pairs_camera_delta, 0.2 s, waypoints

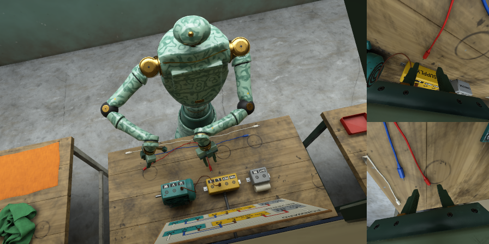R -214 237 1319, -23 65 72, 39 74 -54, 46. L 156 229 1285, 29 78 56, 89 -43 13, 44. Base. Camera 1320, -9 -48 -87

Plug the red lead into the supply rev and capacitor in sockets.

R: position x=-12 y=+11 z=+8 rotation rx=+0.5 ry=-7.3 rz=-4.2 | L: position x=-3 y=+6 z=+10 rotation rx=+0.5 ry=+3.2 rz=+5.0 | base forward=+0 left=+0 turn_left=+0.0
